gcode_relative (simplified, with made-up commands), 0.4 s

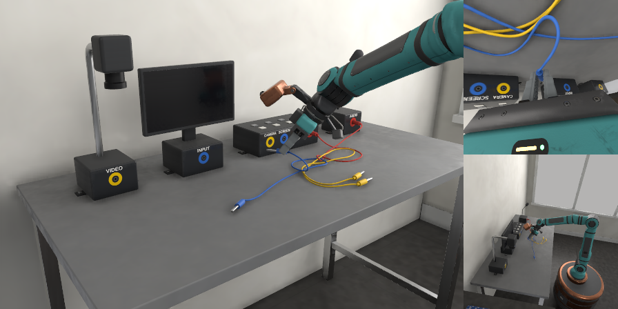R 726 -61 868, 47 35 -81, -58 81 1, 12. Camera -95 719 1235, 77 -56 -32, -59 -81 -1

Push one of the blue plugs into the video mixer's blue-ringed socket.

G91 G1 X21.4 Y-65.8 Z-10.4 A0.0 B0.0 C-22.0 S0.5
